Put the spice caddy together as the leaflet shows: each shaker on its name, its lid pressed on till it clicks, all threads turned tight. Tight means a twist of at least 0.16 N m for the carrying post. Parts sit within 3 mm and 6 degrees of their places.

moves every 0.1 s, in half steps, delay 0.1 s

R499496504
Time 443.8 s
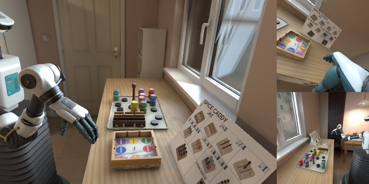C521 R455591376500600500599500486096t515488623i521606624m504606625r487607622l472604602e389606397

hold
Ri501500500r500489501l500498501
R497496501i502500500m501500500r500458494l502476507
Ri502500500m502500500r502437467l506446496
Rm502500500r503450448l507440468
Rl505462455
Rl501489465
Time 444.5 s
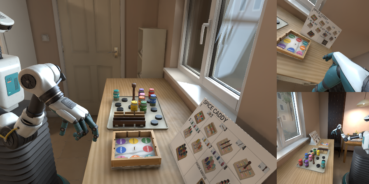C521 R455591376500600500599500486096t515488623i523605624m506606625r489543590l477549597e389606397

Rl500500486
Rr500501495l500501494
R515496501
R537496497t500501500i500499500m500499500
R553496496t500512501i500485501m500488500
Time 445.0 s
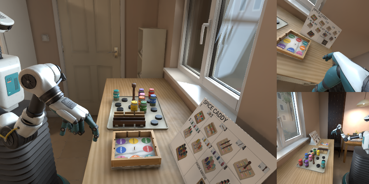C521 R456591375500600500599500486096t515488623i523606624m506606625r490540567l478538560e390605398

R557496496
R542496496t500514501i501487500m500488500
Rt500511500i501489500m500488500
R500496500t500512500i500488500m500488500
Rt500512500i500488500m500488500
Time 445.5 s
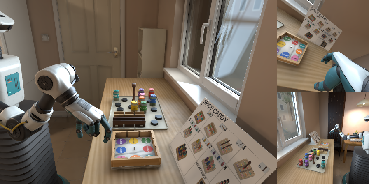C521 R468591374500600500599500486069t515504625i524587625m506590625r490540566l478539560e394598400

Rt500511500i500488500m500488500
Rt500510500i500488500m500488500
Rt500509500i500488500m500488500
R498494506t500510500i500495500m500488500
Rt500510500i500495500m500495500
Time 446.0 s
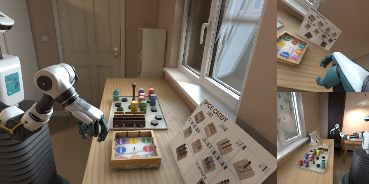C521 R468591374500600500599500486033t515521625i524567626m506571626r490540566l478539560e394599400

Rt500504500i500497500m500495500
Rt500505500
Rt500504499i499498499m500497499
Rt501512496i499494498m500494497r500500497l501501498
R497494503t500501500i500500501m501500500r500500499l500501500
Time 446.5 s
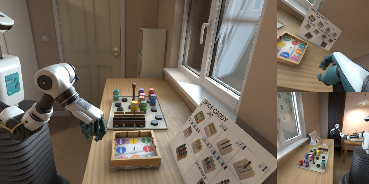C521 R467591374500600500599500486016t515531624i524562625m506562625r490540566l478539560e394599401

R497488503i501502501m500501501r500500501
R497476503l500500501e496478499
R497464503i500501500r500500501e494464500
R497450503499500497500e493450502
R497450503e493448502
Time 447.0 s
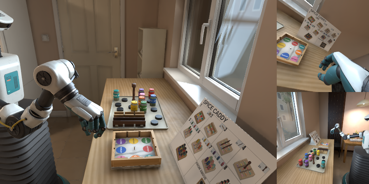C521 R467586374501600500599499486014t515532624i524562626m506561625r490540566l479539560e394594401

R499442502e495440502
R499448502e495444502
R499454504e493450502
R499458504e493452502
R499456504e494450500
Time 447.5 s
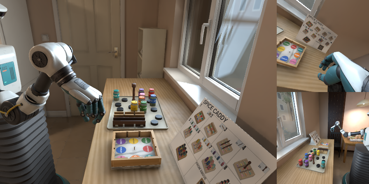C521 R467573374501600500599499486015t515532624i524562626m506561625r490540566l479539560e392580402

R497454501e494448500
R497450501e496446500
R499454504e496450500
R499456504e496452500
R499458504e496452500
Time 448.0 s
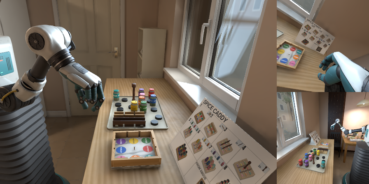C521 R467562374501600500599499486015t515532624i524562626m506561625r490540566l479539560e391567402

R499454502e496450499
R499452504500500500500e496450499
R497452503e496450499
R497452503e496450499
R499456502e496454499
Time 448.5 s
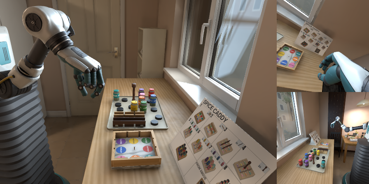C521 R467550374501600500599499486015t515532624i524562626m506561625r490540566l479539560e390554403

R499462502e496458499
R499472504e496468499
R497482503
hold
hold
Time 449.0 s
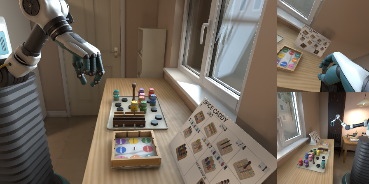C521 R467543374501600500599499486015t515532624i524562626m506561625r490540566l479539560e389546403

hold
hold
hold
hold
B502504503
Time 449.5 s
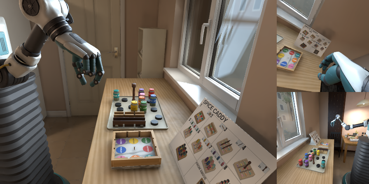C521 R467543374501600500599499486015t515532624i524562626m506561625r490540566l479539560e389546403

R499494504 B506513508
B511523513
B515532518
B518540524
B521548529
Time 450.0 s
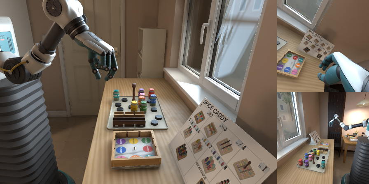C521 R478542391501600500600499491015t515532624i524562626m506561625r490540566l479539560e398545415

B524554532
B526558534
B527561536
B527562537
B527561536
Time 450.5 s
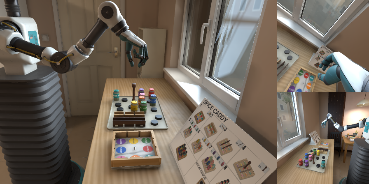C521 R504543441501600500600499503015t515532624i524562626m506561625r490540566l479539560e420545452

B526559535
B524555533
B522549530
R493496495500500500500 B519543526
B516535521
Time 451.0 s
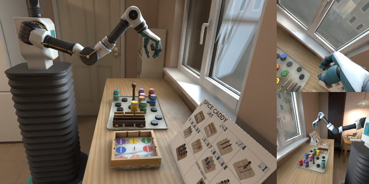C521 R523542492501600500599499516015t515532624i524562626m506561625r490540566l479539560e439546493

B512526515
B508517510
hold
hold
R496496492
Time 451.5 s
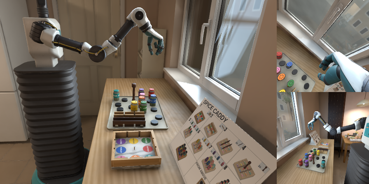C521 R528542511500600500598500520015t515532624i524562626m506561625r490540566l479539560e445546511

hold
hold
hold
hold
hold
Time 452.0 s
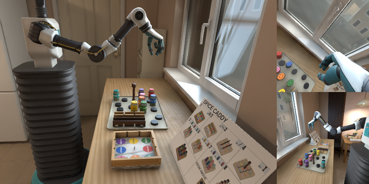C521 R528542510500600500598500520015t515532624i524562626m506561625r490540566l479539560e445545511

hold
hold
hold
R490506503501508498500
R484518503501518498500
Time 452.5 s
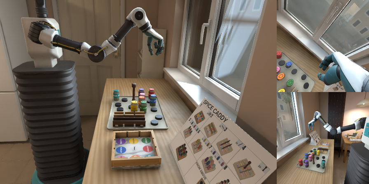C521 R528542509501600500598499519015t515532624i524562626m506561625r490540566l479539560e445545511

R475536499499528497500
R469548497500536496500
R465558497500540496500
R465556497500540496500
R467554496499540497500
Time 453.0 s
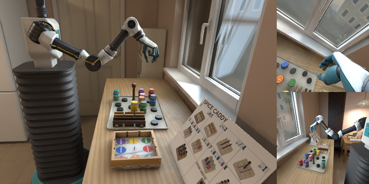C521 R520556508505600500599495487015t515532624i524562626m506561625r490540566l479539560e436563515

R469556497499540497500
R469554497497538497500
R468554499497538497500
R468554499497540497500
R469554497497540497500
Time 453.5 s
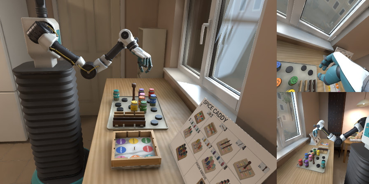C521 R514570507507600497590492456015t515532624i524562626m506561625r490540566l479539560e428573520

R471556498497540497500
R471558498497540497500
R470560500497540497500
R470560500497538497500
R468564499494540498500
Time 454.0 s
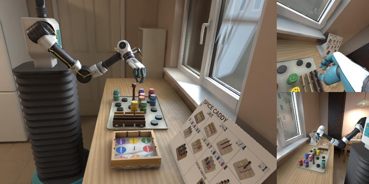C521 R506587506508599491565488425015t515532624i524562626m506561625r490540566l479539560e417583526

R469566497494540498500
R469572497496540499500
R469574497496540499500
R468580499496540499500
R468588499496540499500
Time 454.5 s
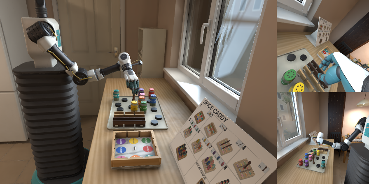C521 R499605504506599486537485409015t515532624i524562626m506561625r490540566l479539560e411586528

R469594497496540499500
R474594497496538499500
R482578497496530499500
R489556500498520499500
R496530500498510499500
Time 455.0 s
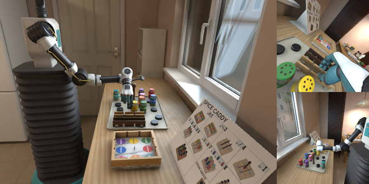C521 R493628503501598481507481402015t515532624i524562626m506561625r490540566l479539560e410587528

R497514501500504500500
hold
hold
hold
R497502503
R499508504
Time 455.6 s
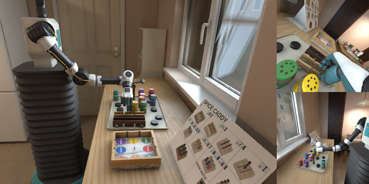C521 R492631503501598481504481402015t515532624i524562626m506561625r490540566l479539560e411587528

R499514504
R499514502
R497514501
R497512501t500505500i500494500m500495500
R497510501
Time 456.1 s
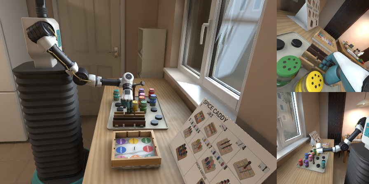C521 R493636504501598481504481402014t515532624i524562626m506561625r490540566l479539560e411586528

R497506501t500505500i500494500m500495500
Rt500505500i500493500m500495500
Rt500502499i500498499m500499499
Rt501506498i499496498m500498498r500500499l500500499
Rt501511496i498495497m500496497r500500497l500500497
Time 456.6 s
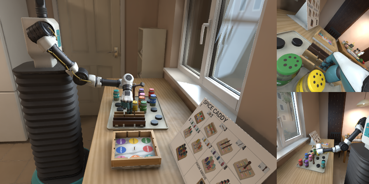C521 R492637504501598481504481402005t515535625i524555626m506556625r490540566l479539560e412586528

Rt501513496l501500497
R497490501i499494498m500495498r500500497
R497480501r500500497l501501498
R497470501r500500497l500500498
R497464501i498493497r500500497l500500498
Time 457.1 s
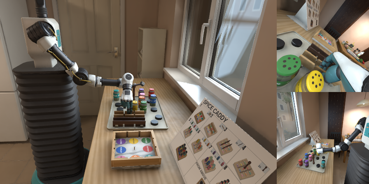C521 R492635504501598481504481402004t515537624i524556626m507556625r490540562l479540556e411587528

R499468502r500500497l500500498
R499482502
Ri499494498r500501497l500501498
R497496501
hold
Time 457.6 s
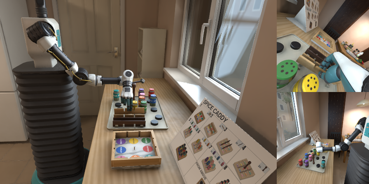C521 R493631504501598481504481402004t515537624i524555625m507556625r491541558l479540553e411587529

R497492501t502512496r499501499l500501499
R498476499500494500500
R500454494500484500500
R503436480500474500500r500502499l500500499
R505430463502468501500
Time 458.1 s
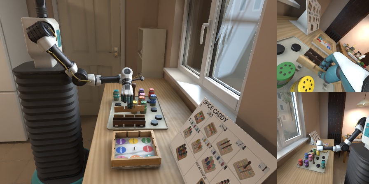C521 R493625503502598482511481402004t515537624i524555626m507556625r490542556l478542551e410588528

R508432450502464501500
R508442443503462499500
R507450441503462499500
R506456438502462501500
R507460436500464500500
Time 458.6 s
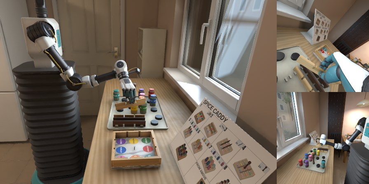C521 R496610488507599485543484411004t515537624i524555626m507556625r490543556l478542551e405592517

R506464434500464500500
R504468433502462501500
R502472432502462501500
R501474430502462501500
R501476430502464501500
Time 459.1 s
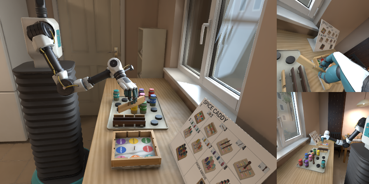C521 R497603470511599490570485431004t515537624i524555626m507556625r490543556l478542551e402592493

R501478428502464501500
R500482425501462503500
R498488425501462503500
R497492422502462501500
R495498421502464501500
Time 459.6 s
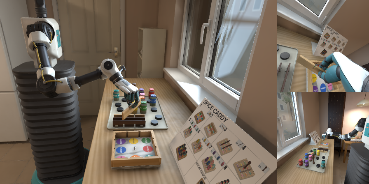C521 R498600451511599494590488458004t515537624i524555626m507556625r490543556l478542551e394579460

R494504419502464501500
R493514416501462503500
R491522416501462503500
R488538423500464500500
R487552433500468500500
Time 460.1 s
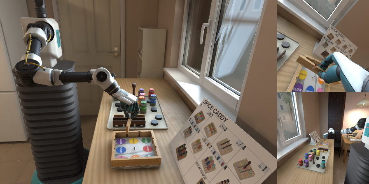C521 R496604429510599499599490491004t515537624i524555626m507556625r490543556l478542551e387556439

R486554456500474500500
R492546480500480500500
R495536496500488500500
R497526503
R497516503t503512496m499495498
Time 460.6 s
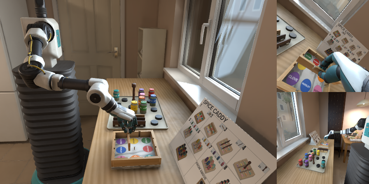C521 R494616421510599501599490509004t515537624i524555626m507556625r490543556l478542551e389558441

R497514503
R497510501
R499506502
R499502502
R499500504
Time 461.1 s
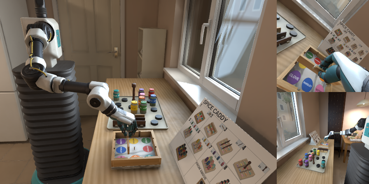C521 R494620421510599501599490509004t516537624i524555626m506556625r490543556l478542551e390561443

R499498504
R499498504
hold
hold
hold
R497498503492498499500
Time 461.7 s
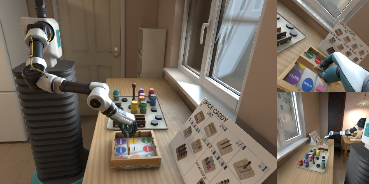C521 R494621421510599501599490509004t516537624i524555626m506556625r490543556l478542551e391562443

R497500503485498499500
R498504506487500500500
R498508506494500500500
R498512506
R499512504
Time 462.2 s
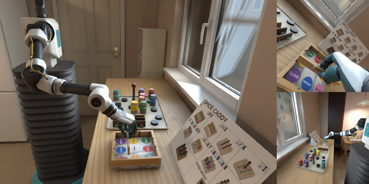C521 R494623421511599493599490511004t516537624i524555626m506556625r490543556l478542551e389564444

R499510504
R498508506
R499506504504500501500
R499506502506500500500
R500508500506500500500
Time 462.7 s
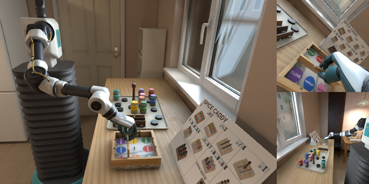C521 R494626421510599495599490510004t516537624i524555626m506556625r490543556l478542551e390566446

R498510499504500500500
R498504499
hold
hold
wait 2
R499504504
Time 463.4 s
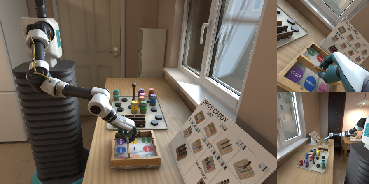C521 R494628421510599498599490510004t516537624i524555626m506556625r490543556l478542551e392567447

R499514504
R499520504t501512496
R497518503
R499512504
R497508501
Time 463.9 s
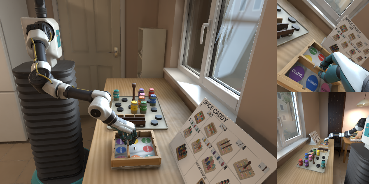C521 R494633421510599498599490510003t515537624i524555626m506556625r490543556l478542551e394568449

R497504501
R497502501t501509497i499495498m500497499
R499500504t500503499i500498499m500499499
Rt500499500i500501500m500501500
Rt500497500i500503500m500503500
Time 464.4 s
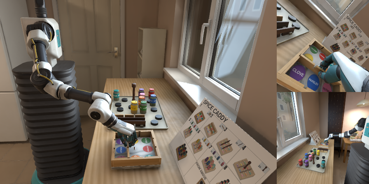C521 R494635421510599498599490510004t515537624i524556626m506556625r490543556l478542551e395569450

Rt500495500i500505500m500505500
hold
Rt500498500i500504500r500499502l500499501
R497496503r500498506l501498505
R497486503i499501500r500499504l501499504
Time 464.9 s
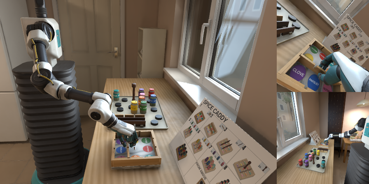C521 R495635421510599498599490510015t515532624i524561626m506561625r490543556l478541551e395570451

R499466504r500497504l501498504
R496450518r500498504l500499504
R490444543
R486454561l500501503
R486470559r500500502l501500502
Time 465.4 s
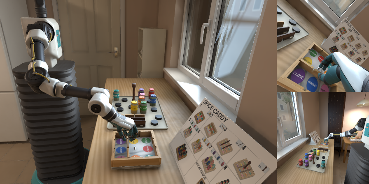C521 R493626426510599498599490510015t515532624i523562626m506561625r490539564l478539558e387565444

R490486543
Rr500501501
Rr500501501
hold
hold
